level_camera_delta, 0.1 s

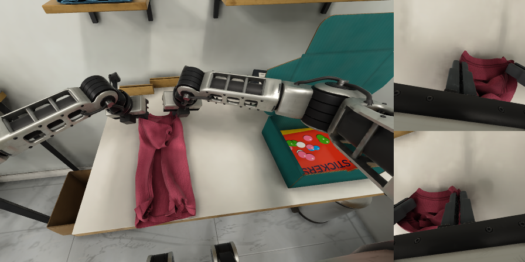R -73 415 436, -29 86 43, 95 19 25, 5. L -187 419 417, 17 86 49, 98 -19 -1, 3. Base. Head -8 50. Camera 1248, 0 77 64, 100 0 0

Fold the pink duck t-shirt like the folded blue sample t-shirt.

R501483491501489500501 L500482491502511500497 B500500500
